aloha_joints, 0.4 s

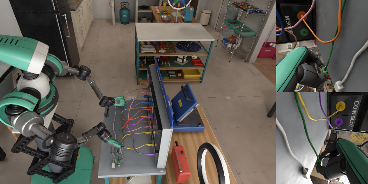R joints 89 39 -121 105 23 -92 67, 501 -265 818, 4 -76 -64, 100 5 0, 2, tips 14 35 124, 17 61 126, 6 44 67, -9 40 59, -21 39 53. L joints 52 41 -77 102 -3 -95 41, 511 253 812, 6 77 -64, -100 7 0, 3, tips 15 -34 124, 15 -60 126, 7 -44 66, -9 -40 59, -21 -40 53. Torso joints 263. Base. Camera 566 -889 1840, 5 78 -62, 100 -6 2
[0.907, 0.708, -1.348, 1.782, -0.061, -1.664, 0.717, 0.03, 0.015, -0.034, 0.124, 0.015, -0.060, 0.126, 0.007, -0.044, 0.066, -0.009, -0.040, 0.059, -0.021, -0.040, 0.053, 1.559, 0.674, -2.119, 1.834, 0.393, -1.601, 1.170, 0.02, 0.014, 0.035, 0.124, 0.017, 0.061, 0.126, 0.006, 0.044, 0.067, -0.009, 0.040, 0.059, -0.021, 0.039, 0.053, 0.263, 0.000, 0.000, 0.000]

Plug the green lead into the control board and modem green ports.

[0.890, 0.929, -1.408, 2.058, -0.109, -1.479, 0.646, 0.00, 0.017, -0.051, 0.119, 0.019, -0.042, 0.119, 0.007, -0.045, 0.063, -0.010, -0.042, 0.057, -0.021, -0.041, 0.051, 1.699, 0.750, -2.164, 2.205, 0.341, -1.684, 1.110, 0.00, 0.019, 0.062, 0.113, 0.020, 0.034, 0.114, 0.006, 0.045, 0.063, -0.010, 0.041, 0.057, -0.021, 0.040, 0.052, 0.263, 0.000, 0.000, 0.000]
